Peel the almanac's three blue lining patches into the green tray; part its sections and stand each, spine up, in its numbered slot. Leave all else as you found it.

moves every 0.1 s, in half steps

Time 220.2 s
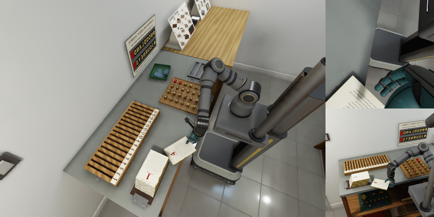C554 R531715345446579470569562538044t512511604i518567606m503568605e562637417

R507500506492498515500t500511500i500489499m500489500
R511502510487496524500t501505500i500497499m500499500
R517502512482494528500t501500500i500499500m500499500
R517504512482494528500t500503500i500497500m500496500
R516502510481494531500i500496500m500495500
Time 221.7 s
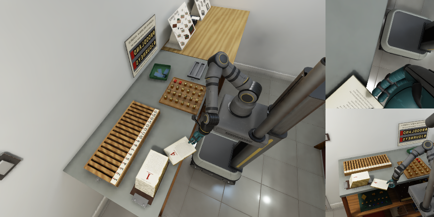C554 R533716345430558458550581530022t513522604i518556606m504557606e568632423

R480496490
R477496489m500499499
R477498489
R482498491m500496499
R484498490503498505500i499495498
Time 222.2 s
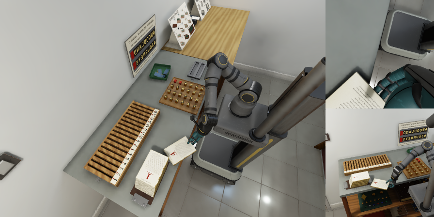C554 R531716344431559458550581531027t513522604i518561606m503562605e567633422

R488498488510498511500i499493498m500493499
R488498488517500516500i499492498m500492499
R490498487522500518500i500491499m500491499
R489498485525500519500i500491499m500490499
R489498485525500521500i500490499
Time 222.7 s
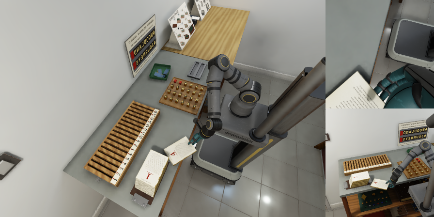C554 R532716343426558466543580542025t513522604i518560606m503559605e566630414

R487498486525500521500i500490498m501491500
R487498486525500521500i500490498
R485498487521500517500i500490498m501493500
Ri500497500m500501500
Ri500501500m500505500
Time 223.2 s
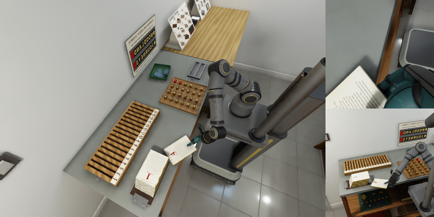C554 R530716341420555474535577554017t513522604i518551604m504552605e565629403

R501496502502500504500i500503500
R501498502i500503500
Rm500502500
Ri500502501
hold
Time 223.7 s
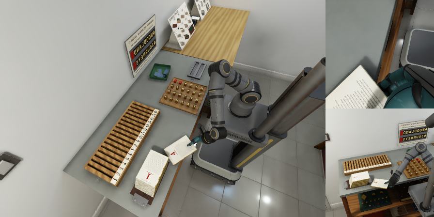C554 R530716341420554474534577554022t513522604i518556605m504557605e565629403

hold
hold
R513500509
R524502518497500499500
R529502524487500491500
R526498527474500483500e515494570
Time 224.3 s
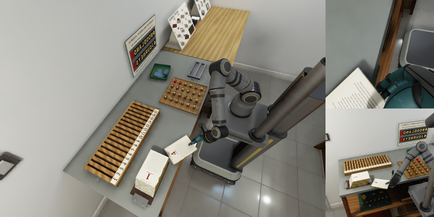C554 R533716343420554473535578553022t513522604i518557606m504557605e566628405

R519494526464500475500
R514488524460500477500
R506488517469500481500
hold
hold
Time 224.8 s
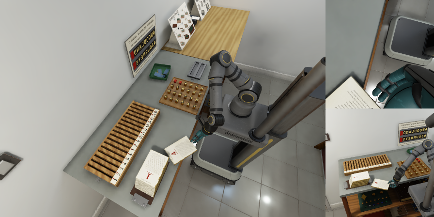C554 R536715347428557461546582536022t513522604i518556606m504557605e569628420

hold
hold
R499502503497500499500
R497504504494500496500
R497506504491500495500
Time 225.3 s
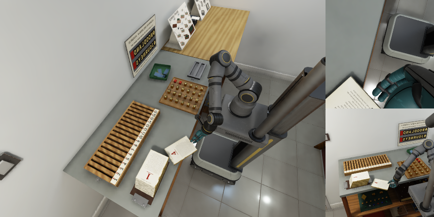C554 R536715347429558460547582534022t513522604i518556606m504557605e570629421

R495506503488500494500
R493504499
R489502496
R488500494
R488500493
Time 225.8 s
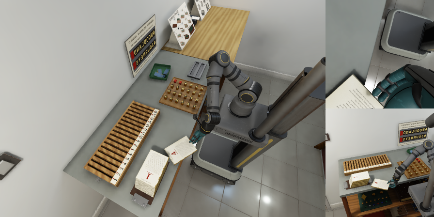C554 R534716346430557457549582530022t513522604i518556606m504557605e569631423

R487498495
R487498495
R491498495
hold
hold
hold
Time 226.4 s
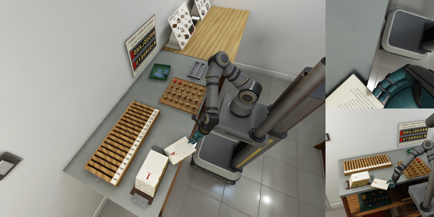C554 R532716345430557457549582530023t513522604i518557606m504557605e568631422

R492498497m499499501
R489498496i500499499
R486498493
R485498492
R485500492m500497500
hold
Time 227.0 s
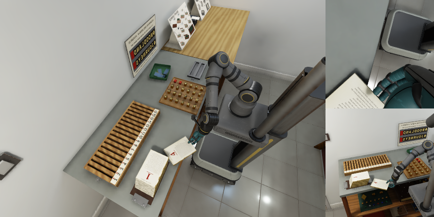C554 R532716345431558457549581531024t513522604i518559605m503559605e568632422

Ri500497500m501495500
Ri500496500
hold
Rm500494500
R483500492i500495499
R478500491
R477500489503500505500m500494500
R478500486510500511500m500493500
R479500483518500516500i500495499
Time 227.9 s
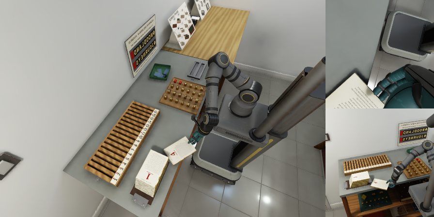C554 R532716345431559459549581533024t513522604i518558605m503559605e567632421

R481498483522502518500i500494499m500492500
R483500482525502519500
R483500482525502521500i500493499
R483500482525500521500m501491500
R483500482524500522500i499492499
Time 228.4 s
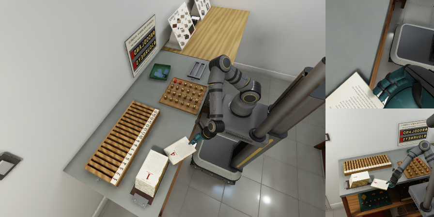C554 R533716344425558469541578547024t513522604i518559606m503558605e566629410

R481500483520500519500
Ri499491498
hold
Ri500490498m500491501
Ri500490498
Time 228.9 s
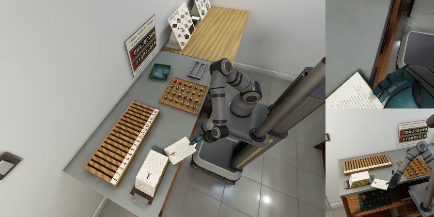C554 R533716343421556475536576555023t513522604i517558606m503557605e565628403

Ri500490497
R475500490499500507500i500490497
R476500487510500513500i500490497
R479502483520500519500
R479502479530500526500m500494501
R479504479533500527500i501490497m500495501
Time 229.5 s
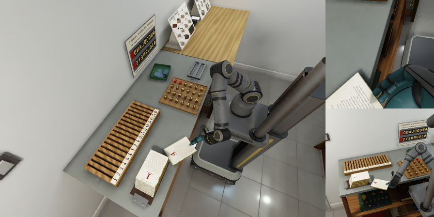C554 R534716343418554480532572561021t513522604i517557605m503555605e565629398

R478502482524500522500m500496501
R477500484
hold
hold
Rm501494500
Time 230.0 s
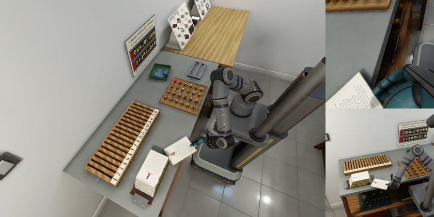C554 R534716342414550486527567569023t513522604i519557605m504557606e564630390

Ri499489497
R480500490
R488500493498500505500
R493500494497502504500
R497498499494502501500
R499496503488500497500
R495494504479498492500e503490543
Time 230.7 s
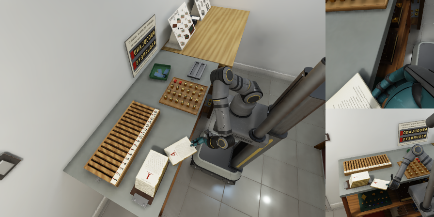C554 R535716342414550486529568567018t513522604i518552604m504553605e565630391

R494494505473498489500i500495499m500499500
R493494508471500485500m499501500
R493492508471500485500i500499500m499502500
R493492508470500483500i499500500m499503499
R493492508468500484500i499501501m500504500
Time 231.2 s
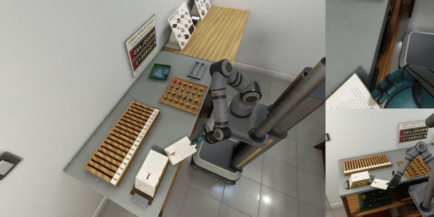C554 R534715343419554476535576554018t513522604i518551604m503553605e566628402

R493492508468500484500i500501501
R493492508470500483500i500502500
R494492507470498483500i500501500
R494494507470498483500i500501500
R494494507471498485500
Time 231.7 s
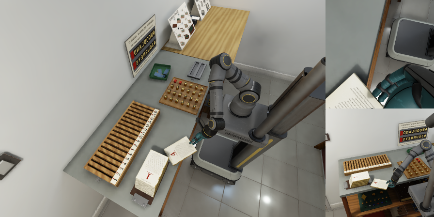C554 R534714343426557465545581538022t513522604i517555605m503557605e568628415

R494494507476500487500
R495492504
R496492502i501500500
R498494501
Ri500501500
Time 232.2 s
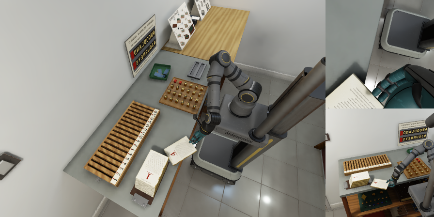C554 R533713344429557459549582529022t513522604i518556605m503558606e569629422

Rm500498499
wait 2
R495500498
R491500495
R489494496
R489490496m500497500
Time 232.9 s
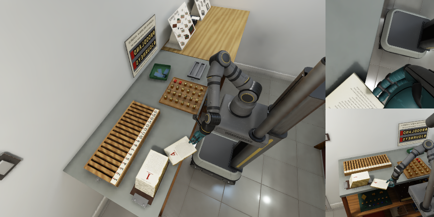C554 R533712344429558459550582529024t513522604i518558605m503559605e569630421

R487484495i500499500
R487484495
R486484493i500498500m500495500
R484486494
R486490493m501494500
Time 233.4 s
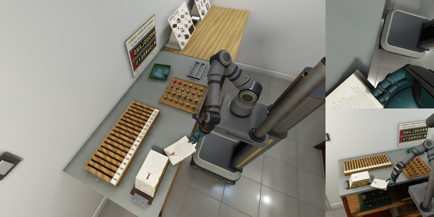C554 R532709343430558459550582530023t513522604i518557605m503558605e569629422

R489494496
hold
hold
R493500499
Ri501501500m500498500
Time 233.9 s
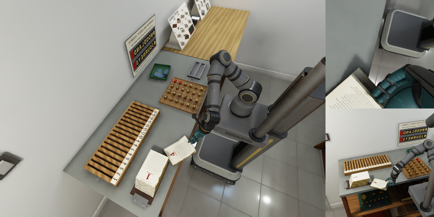C554 R531709343430558459550582529021t513522604i518555605m504555605e569629421

R496504500i500501500
R499512503m499499500e495508503
R503518505m499500500
R504524505
R504528505m500501501
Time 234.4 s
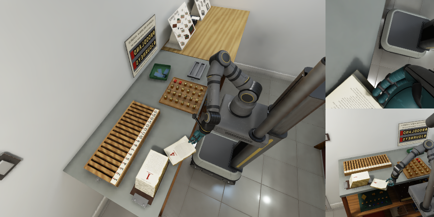C554 R532711343429558459549582529022t513522604i518557605m503555605e569630422

R502528504
R502524504
R501518502
R504512505m500499500
R510506506
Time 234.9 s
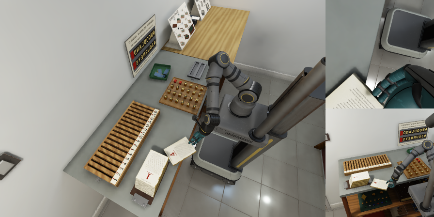C554 R533715344429557459549582529022t513522604i518557605m503557606e568631421

R516498510
R519488513
R519486513m500501500
hold
R507494506
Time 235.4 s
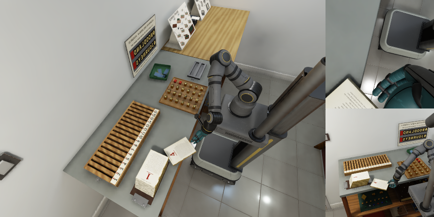C554 R536714346429557459549582529022t513522604i518557605m503557606e570629423

hold
hold
R479490503505508487500
R459484506509516476500
R442484508511522468500
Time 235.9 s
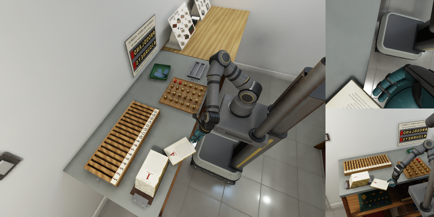C554 R533712346432563464556577529022t513522604i518557605m503557606e569630423

R434488511511522466500
R432492510511520468500
R430494511510520471500
R432498510510520471500
R432500510510518473500
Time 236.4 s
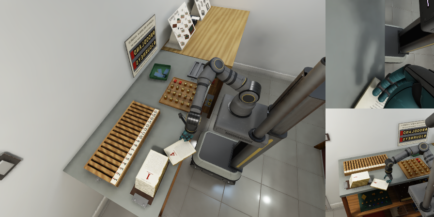C554 R519712349443579479576561525022t513522604i518557605m503557606e562637417

R432502510510518473500
R429502509510518475500
R433506507510518475500
R438510505509516476500
R454514502507514481500
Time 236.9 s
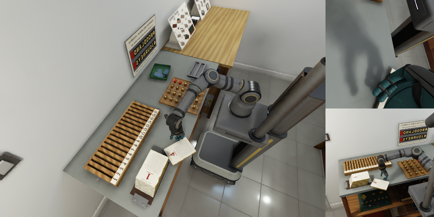C554 R506714350457590490588544518022t513522604i518557605m503557606e556646406

R473514499
R493510490502506495500
R507504481
R513502476
R514500478
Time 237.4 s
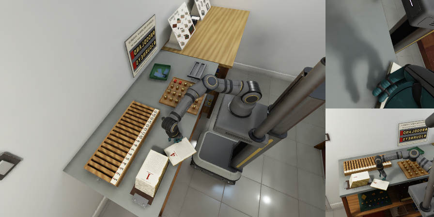C554 R506716347460591493590540516022t513522604i518557605m503557606e554650400

R511498486
R506498493
hold
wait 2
R504498494
R509498487
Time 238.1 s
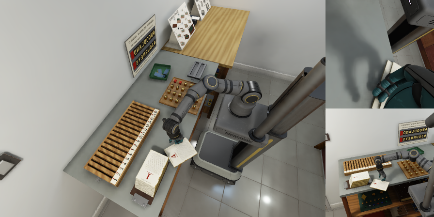C554 R506715346460591493590541516022t513522604i518557605m503557605e554650399

R517498474
R521498470
R520490473500502504500
R521478475501506511500
R536468463502518528500
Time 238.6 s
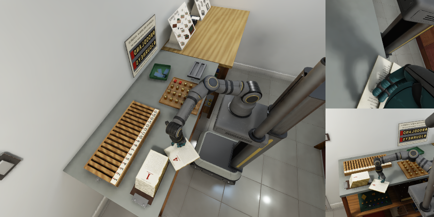C554 R510714340458591493589542515022t513522604i518557605m503557605e555649397

R556462445503528543500e522440500
R576466427502536556500
R584474416500540562500
R585484409501542564500
R581492409500540562500
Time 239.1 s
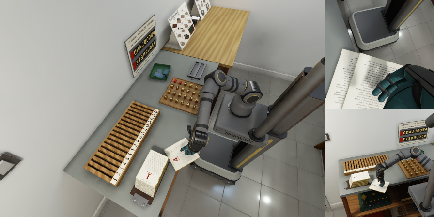C554 R522708327429570508570571498022t513522604i518557605m503557605e560636392

R569496417501534553500
R552498433499526540500
R532500460499518525500
R516498482
hold
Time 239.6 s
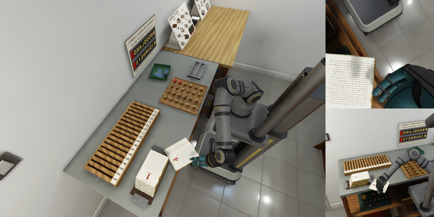C554 R532707315416549522547587488022t513522604i518557605m503557605e566633377

R500498500
hold
hold
R501512497500490500500
R503522492501480502500
R506532488501472502500
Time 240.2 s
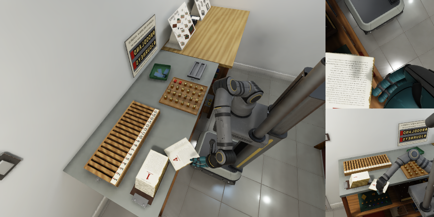C554 R532708314415548519547588489022t513522604i518557605m503557605e566634377

R507538486499470503500
R505546491499478503500
R500554500
R492546515
R485532529
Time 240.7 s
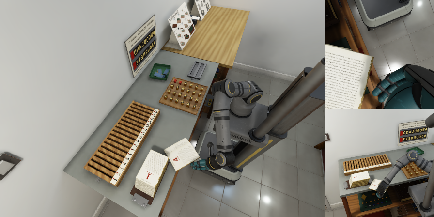C554 R532717312412547508547588496022t513522604i518557605m503557605e565636376

R479516541
R478504543t500503500i500497500m500497500
R484498532t500505500i500495500m500494500
R491492518i500495500
R497492508t500504500i500494500m500494500
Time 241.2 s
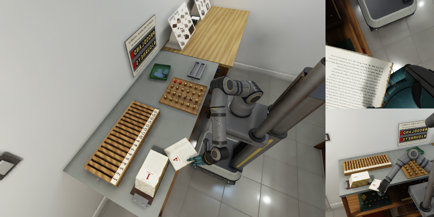C554 R529719318412547507547588496014t513526604i518553606m503552606e564635380

Rt500504500i500494500m500494500
Rt500504500i500494500m500494500
Rt500504500i500494500m500494500
Rt500504500i500494499m500494499
Rt500502499i500497499m500499499
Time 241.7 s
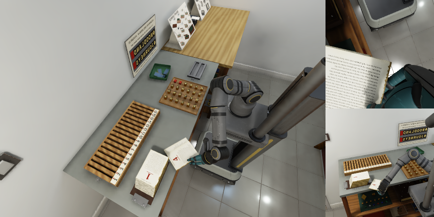C554 R529719318412547508547588496004t513529605i518546606m503545606e564635381

R499488503496504500500t501508497i500495497m500498498
R495468503488510499500t501514495i499493497m501497498
R487442506477520498500t501514495i499492497m501496498e505476535
R478418510466530498500i499492497
R469404515459538497500i499491496m500495498
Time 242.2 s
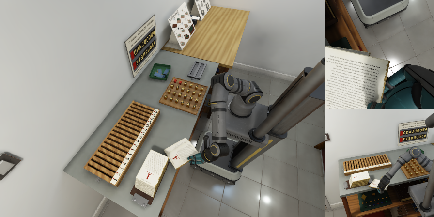C554 R527712319413548510546587483001t513532604i517545605m504545605e565631385

R462398518454542497500
R457398521452544496500m500496498
R453402522450546497500
R451404523450546497500
R449406524450546497500
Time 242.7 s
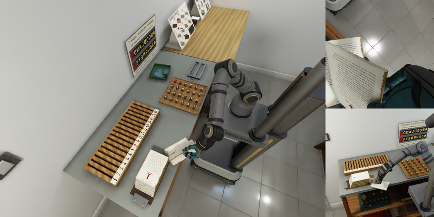C554 R519692323419555519537574443000t513531604i517544605m504543605e570623397

R448408525450544497500
R448408527451544499500i500494498m500497499e520482546
R447410527453544498500
R447410527453544498500
R448418525454542497500i500492497
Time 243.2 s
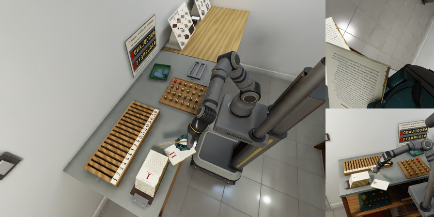C554 R509675327427564523516549414000t513531604i517545605m504544605e574619406

R456428523460536499500
R466444518469528499500
R474458515478522500500
R485472509485514501500
R492484506491508500500
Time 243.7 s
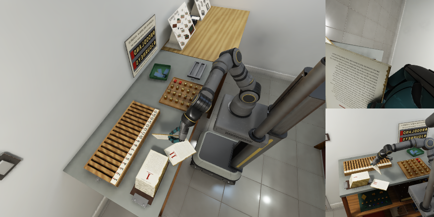C554 R502664330432570523498529404000t513531604i517545605m503544605e576618409

hold
hold
hold
hold
B501506500
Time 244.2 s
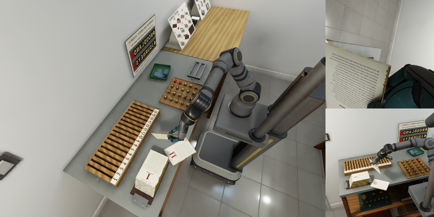C554 R502663331432570522496527404000t513531604i517545605m503544605e576618410

B502516500
R497500499 B503529500
B504541500
B505551499
B506559499
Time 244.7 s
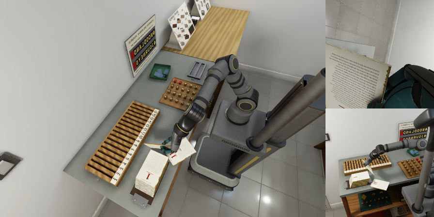C554 R492663315432570522496527404000t513531604i517545605m503544605e568618396

B507565499
B507568500
B507569499
B507568499
B507564499
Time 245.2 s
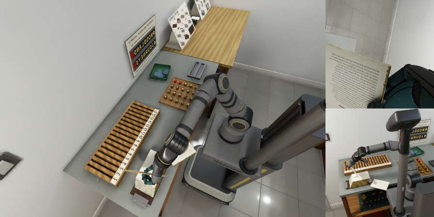C554 R474663285433570523496527404000t513531604i517545605m503544605e550618367

B506557500
B505549500
B504539500
B503528499
B502515499
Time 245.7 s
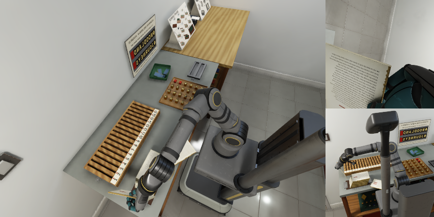C554 R462663267433570523496527404000t513531604i517545605m503544605e538618347

hold
hold
hold
hold
hold
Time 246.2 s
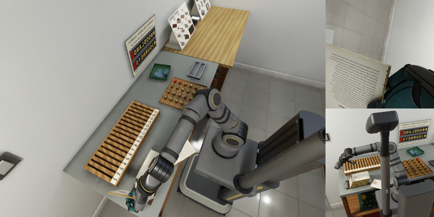C554 R462663267433570523496527404000t513531604i517545605m503544605e537618346

hold
hold
R489498523491506500500
R479498548484516499500
R474498588471528499500
R484496619462536498500
